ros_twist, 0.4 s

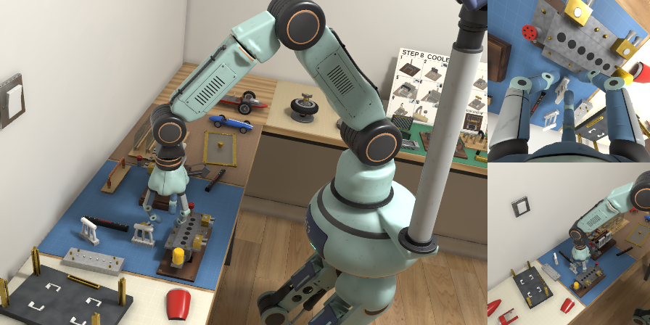R 462 21 93, -6 2 -100, 36 93 -1, 34, tips 0 -25 147, 22 12 146, -21 12 146. Base. Camera 589 962 851, -25 -81 -52, -97 21 14

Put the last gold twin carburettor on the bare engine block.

twist: {linear: {x: 0.086, y: -0.100, z: -0.046}, angular: {x: 0.06, y: 0.09, z: 0.68}}
gripper: {position: 0.034}
thumb: {thumb_x: 0.000, thumb_y: 0.000, thumb_z: 0.000}
index: {index_x: 0.000, index_y: 0.000, index_z: 0.000}
middle: {middle_x: 0.000, middle_y: 0.000, middle_z: 0.000}
cmd_vel: {linear: {x: 0.000, y: 0.000}, angular: {z: 0.000}}
